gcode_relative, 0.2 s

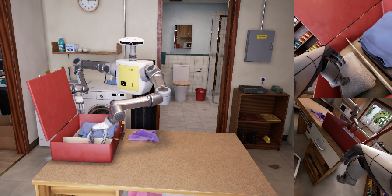R 385 -306 73, 8 11 -99, 57 81 14, 44, tips 14 21 134, 25 81 135, 6 81 135, -12 81 132. L 745 235 94, 6 -10 -99, -49 86 -12, 46, tips 14 -20 134, 25 -82 135, 7 -82 135, -11 -82 132. Base. Camera 1673 1184 729, -81 -52 -27, -54 84 1

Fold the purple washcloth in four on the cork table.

T1 G91 G1 X0.0 Y0.0 Z0.0 A0.0 B0.0 C0.0 S43.9
T2 G91 G1 X-0.1 Y-0.1 Z11.1 A0.3 B0.4 C0.0 S46.7
